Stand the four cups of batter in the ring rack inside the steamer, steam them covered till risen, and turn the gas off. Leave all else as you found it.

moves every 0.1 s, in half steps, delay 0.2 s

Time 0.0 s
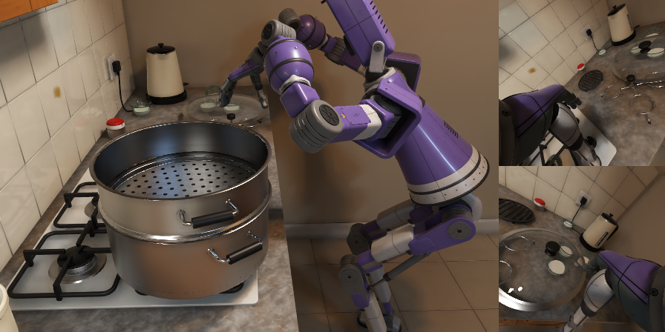C528 R509621671500600500406500535096t515488623i521606624m504606625r487607622e588608698 L494609552500600500594500465096t515512623i521394624m504394625r487393622e535600481

hold
R500494500 L500496500
R500482500e499490498 L500484500e489500509
R502466499e498478497 L502466499e480496513
R502454499e499464496 L502454499e481486515
R500444500501500502500e498456494 L502446499e482474519
R500446500e499454493 L500446500e487470516
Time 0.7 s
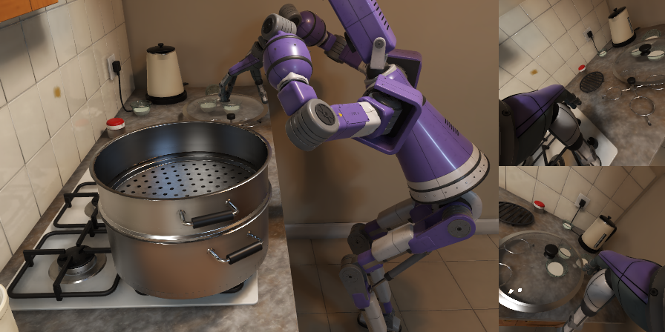C528 R509615671500600500406500535096t515488623i521606624m504606625r487607622e588606698 L494604552500600500594500465096t515512623i521394624m504394625r487393622e533599483

R500454500e501458494 L500454500501500502500e491470512
R500456500e502458496 L500456500e493470511
R500454500e503454495 L501454502e493466511
R500450500e503452495 L501450502e493464513
R500454500e503454495 L500454500e494466512
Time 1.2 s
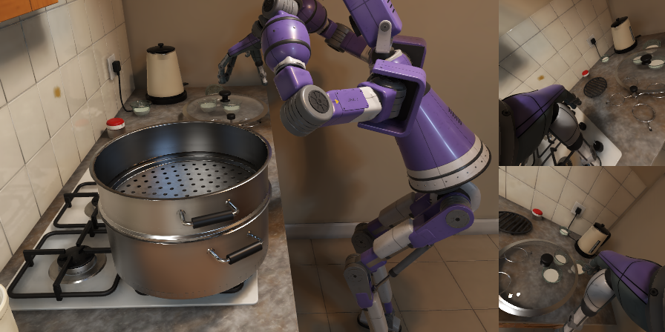C528 R509602671499600501406499535096t515488623i521606624m504606625r487607622e587595696 L494591552499600501594501465096t515512623i521394624m504394625r487393622e530592486

R500464500e505460496 L499462498e495470509
R500468500e505466496 L499468498e496476511
R498474501e505468496 L498472501e494480512
R498484501499500498500e506474498 L497484502499500498500e497486510
R498498501 L498498501e498496507
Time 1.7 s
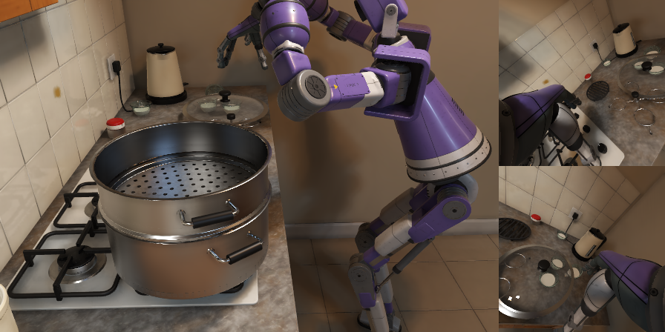C528 R510591671499600501406499535096t515488623i521606624m504606625r487607622e588583695 L494580552499600501594501465096t515512623i521394624m504394625r487393622e528584489

hold
hold
L500496500
hold
hold
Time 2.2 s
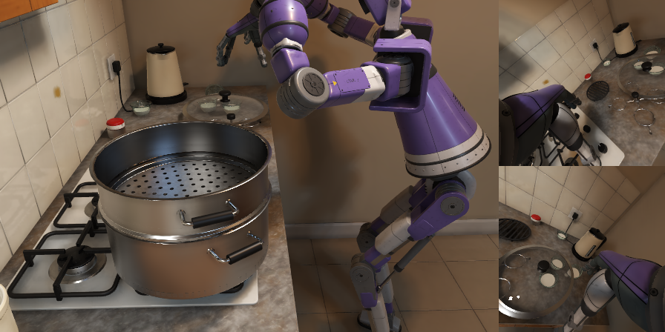C528 R509591671500600500406500535096t515488623i521606624m504606625r487607622e589580695 L494579552500600500594500465096t515512623i521394624m504394625r487393622e528583490

Li501500500r500505501
Lm501500500r500528499
Li502500500m502500500r501560478
R500500500 Lr502560452
Lr504536447
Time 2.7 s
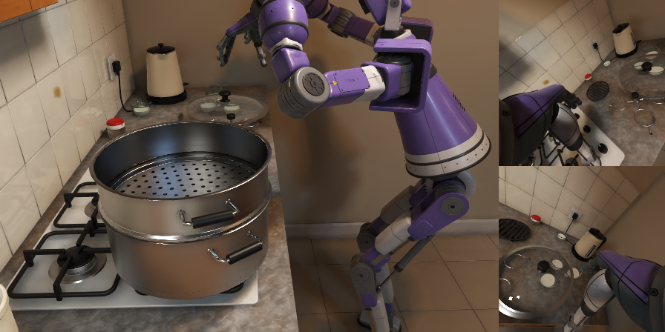C528 R509591671500600500406500535096t515488623i521606624m504606625r487607622e589580695 L494579552500600500594500465096t515512623i522394624m504394625r487411622e528583490

Lr502508468
Li501500500r500501490
Lr500500496
hold
Ri501500500r500495501
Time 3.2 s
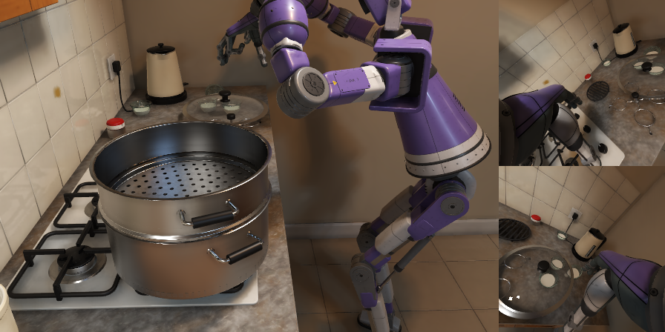C528 R509591671500600500406500535096t515488623i521606624m504606625r487607622e589580695 L494579552500600500594500465096t515512623i524394624m506394625r490460570e528583490

Rm501500500r500472499
Ri502500500m502500500r501440477
Rr502440452
Rr504465451
Rr502491466
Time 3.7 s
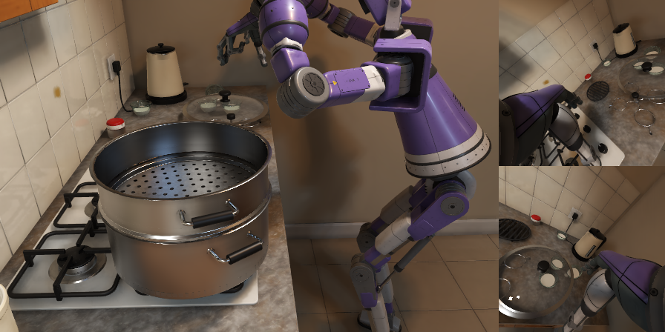C528 R509591671500600500406500535096t515488623i523605624m505606625r485560612e589580695 L494579552500600500594500465096t515512623i524395624m506394625r490460566e528583490

hold
Rr500500494
L499502506t500496501i500508501m500504500
L496506521500502500500t500490501i500513501m500510500e497494505
L492514542500504500500t500489501i500514501m500512500e495486509
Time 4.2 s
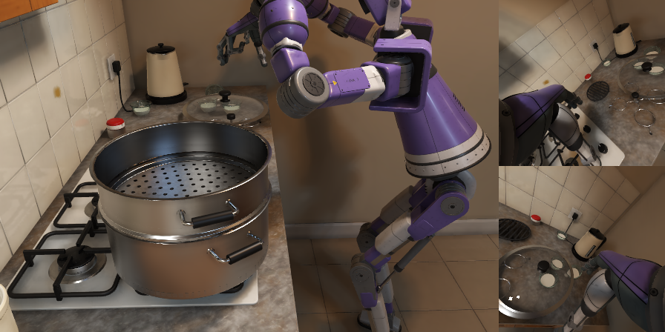C528 R509591671500600500406500535096t515488623i523606624m506606625r490540567e589580695 L494579552500600500594500465096t515512623i524395624m506394625r490460566e528583490

L488520568501506502500t500488500i500505500m500512500e489476521
L484528589501508502500t500495500i500504500m500505500e480478536
L481532599501510502500t500495500m500505500e471490554
L482534603501510502500t500494501i500504500r500500499e467500564
L480534607501510502500t500498500i500501500m500501500r500500499e465506576
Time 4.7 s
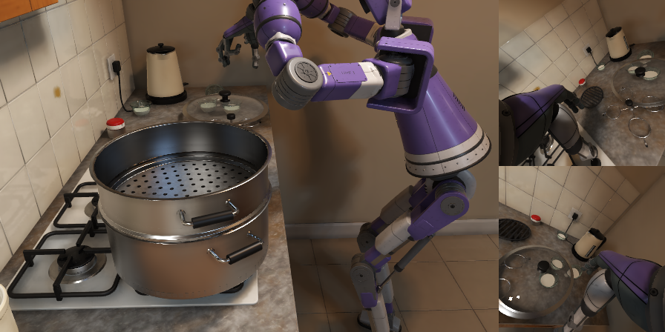C528 R509591671500600500406500535096t515488623i523606624m506606625r490540566e589580695 L491584568500600500592500461075t515498624i524409626m506408625r490460566e525579495

L480534607502510503500m500501500r500500499
L480534604502508503500r500500501
L482536606502508503500r500500501
L480534604503510500500
L480534607503510500500
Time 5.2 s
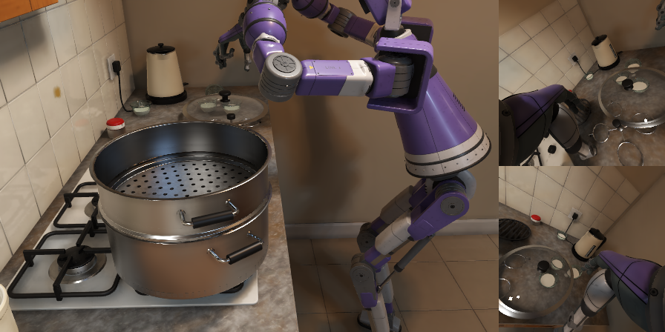C528 R509591671500600500406500535096t515488623i523606624m506606625r490540566e589580695 L485593595499600501588502453070t515496624i524411626m506411625r490460566e516580515

L480534604502510503500
L481536602502510503500
L481540602502510503500e502508580
L481548602502508503500e508512581
L480552597502506503500e512516583
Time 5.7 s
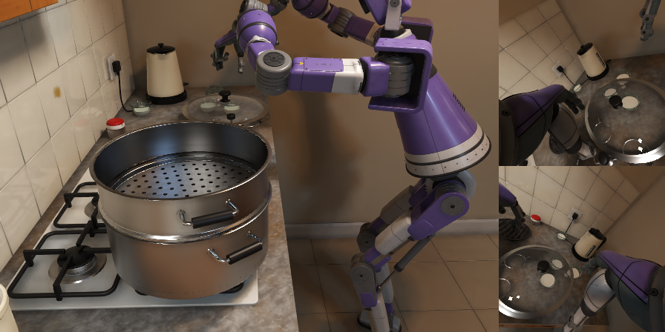C528 R509591671500600500406500535096t515488623i523606624m506606625r490540566e589580695 L480602623498600502584503445070t515496624i524411626m506411625r490460566e513583537

L481558592501504502500e516516579
L482568583e519520579
L484560571
L488548550
L492530529
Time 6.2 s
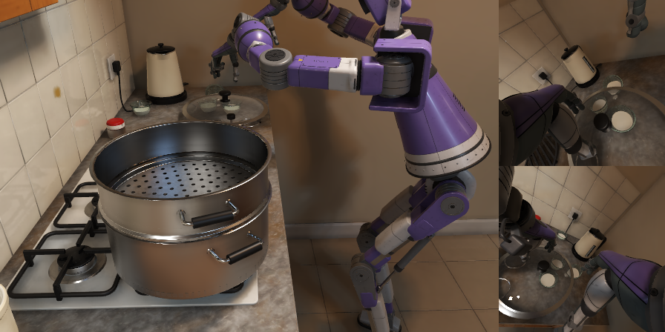C528 R509591671500600500406500535096t515488623i523606624m506606625r490540566e589580695 L475617647497600503581504442070t515496624i524411626m506411625r490460566e517587558

L496514511
hold
L499500498
hold
R500500500
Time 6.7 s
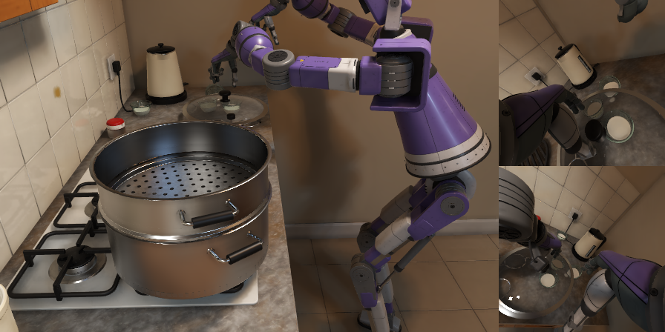C528 R509590671500600500406500535096t515488623i523606624m506606625r490540566e589580695 L474623652497600503581505442070t515496624i524411626m506411625r490460566e519590566

hold
hold
L500516503
L498532504t500497500i500502500m500503500
L499546506499500498500i500501500m500501500
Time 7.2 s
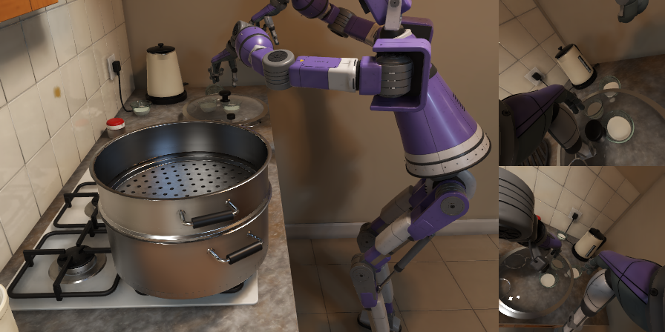C528 R509591671500600500406500535096t515488623i523606624m506606625r490540566e589580695 L474623652497600504581505442070t515496624i524411626m506411625r490460566e519590566

L499550506t500492500i500503500m500503500r500500498
L500548503t500499500i499500500m501500500r500500499
L498540501t500495500i500503500m500503500
L500522500t500501500i500502500m500502500r500500501
hold
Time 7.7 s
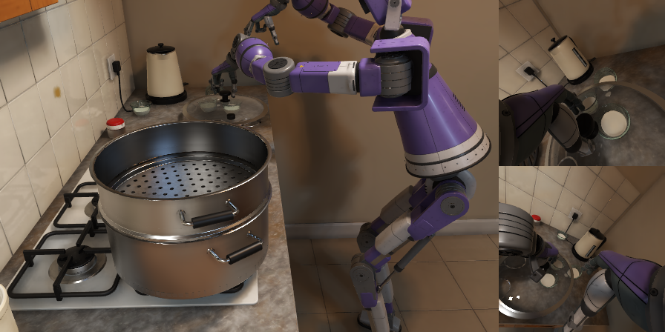C528 R509591671500600500406500535096t515488623i523606624m506606625r490540566e589580695 L474634653497600503581504442063t515491624i523413626m506413625r490460565e520595567

L500500500
Lt500497500i500502500m500503500
Lt500495500i500505500m500505500
Lm500505500
Lt500496500i500505500m500505500
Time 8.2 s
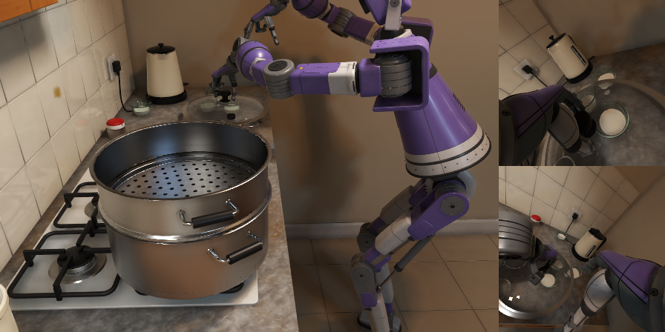C528 R509590671500600500406500535096t515488623i523606624m506606625r490540566e589580695 L474636653497600503581504442059t515490624i524416626m506416625r490460566e521597567

Lt500496500i500505500m500505500
Lt500496500i500505500m500505500
Lt499496500i500505500m500505500
Lt499496500i500505500m500505500
Lt500496500i500505500m500505500
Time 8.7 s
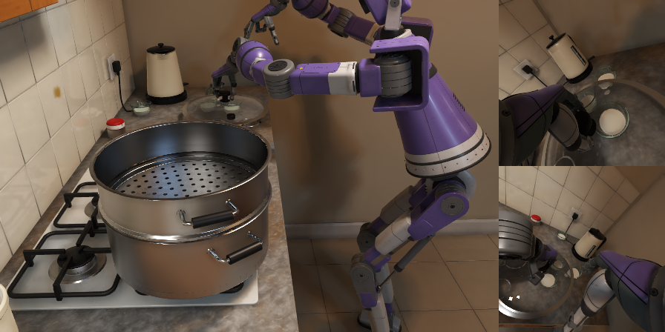C528 R509591671500600500406500535096t515488623i523606624m506606625r490540566e589580695 L474636653497600503581504442044t516483624i524424626m506424625r490460566e521597567

Lt500496500i500505500m500505500
Lt500496500i500506500m500505500
Lt500496500i500506500m500505500
Lt500496500i500501500m500505500
Lt500501500m500505500
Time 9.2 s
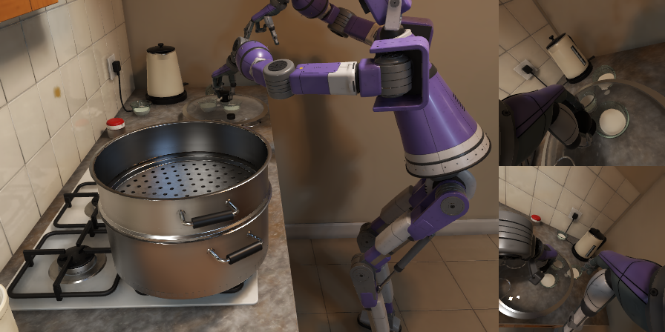C528 R509591671500600500406500535096t515488623i523606624m506606625r490540566e589580695 L474636653497600503581504442032t515478624i524431626m506432625r490460566e521597567

Lt500501500m500505500
Lm500505500
Lm500506500
Lt500495499i500503499m500502499
Lt501490499i499505499m500503498r500500498
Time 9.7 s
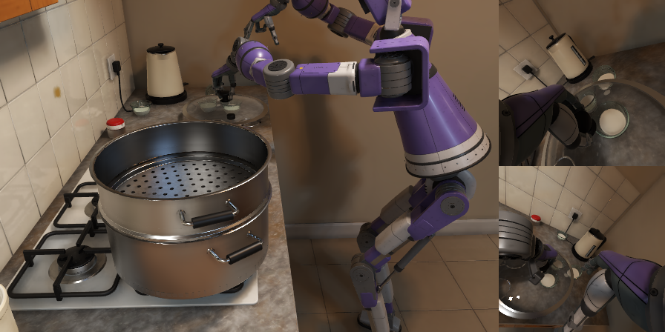C528 R509591671500600500406500535096t515488623i523606624m506606625r490540566e589580695 L473636653497600503581504442030t515479625i524431626m506438626r490460566e521597567

Lt501486497i499507498m500505496r500500497
Lm500506497
Lt500491498i500505499r500500497
Lr500500497
hold
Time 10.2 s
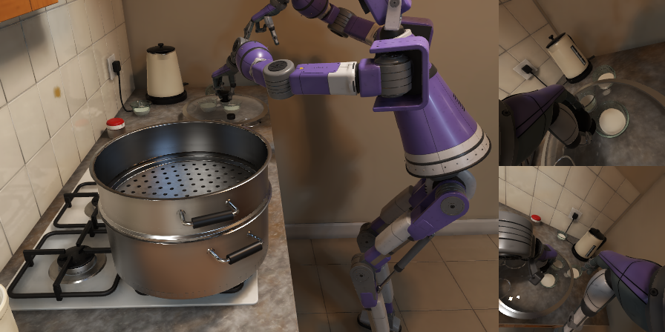C528 R509591671500600500406500535096t515488623i523606624m506606625r490540566e589580695 L474637653497600503581504442025t515475624i524433625m506438625r490460563e521597567

Lr500500497
hold
hold
Lm500505498r500499498
hold
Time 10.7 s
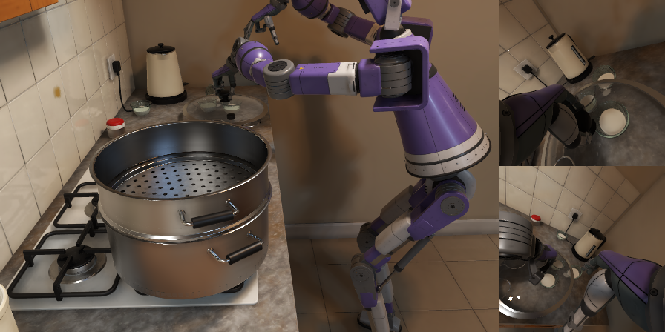C528 R509591671500600500406500535096t515488623i523606624m506606625r490540566e589580695 L473637653497600503581504442025t515476624i524433625m506438625r490460559e521597567

hold
Li499505499r500499498
hold
L500496500
hold
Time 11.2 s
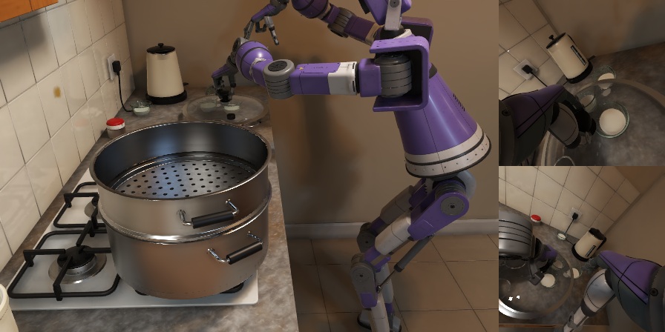C528 R509591671500600500406500535096t515488623i523606624m506606625r490540566e589580695 L473637653497600503581504442025t515476624i524433625m506438625r490458557e521597567

hold
hold
hold
hold
hold
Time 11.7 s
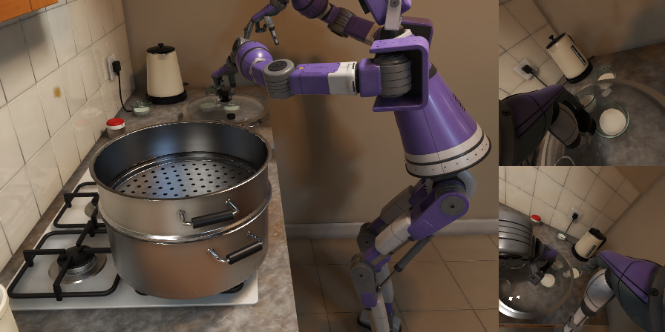C528 R509591671500600500406500535096t515488623i523606624m506606625r490540566e589580695 L473637653497600503581504442025t515476624i524433625m506438625r490458556e521597567

hold
hold
hold
L499492506
L499490511t501491498m500504499r500499500
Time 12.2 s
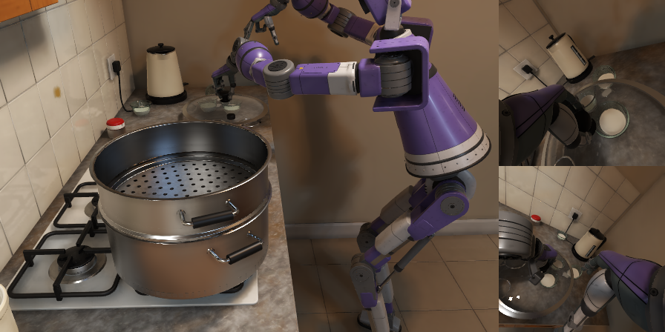C528 R509591671500600500406500535096t515488623i523606624m506606625r490540566e589580695 L473637653497600503581504442025t515476624i524433625m506438625r490458556e521597567

L498488517
L497488515t501488498m500505499
L498488514t501487497i499506499m500506498
L497486512t501486497e506478518
L500480513e506474518
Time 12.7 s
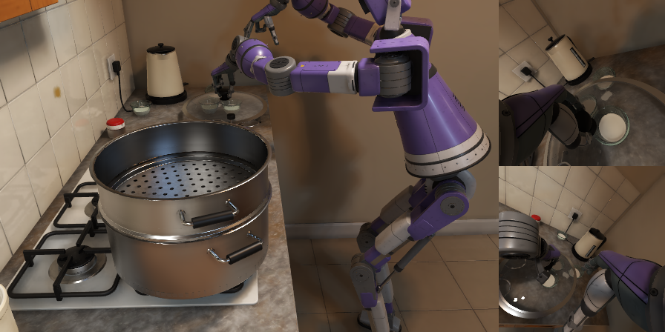C528 R509591671500600500406500535096t515488623i523606624m506606625r490540566e589580695 L473635656497600503581504442026t515476624i524433625m506438626r490457556e522595571

L499478511e507476515
L499484506e505486509
Le501492504
hold
hold
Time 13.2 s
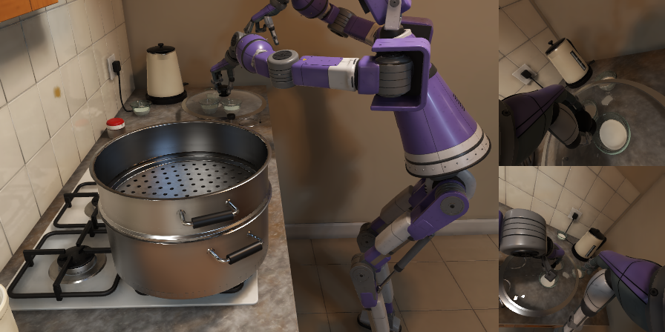C528 R509591671500600500406500535096t515488623i523606624m506606625r490540566e589580695 L472633659497600503581504442025t515476624i524433625m507438626r490457556e524591574

hold
hold
hold
hold
hold
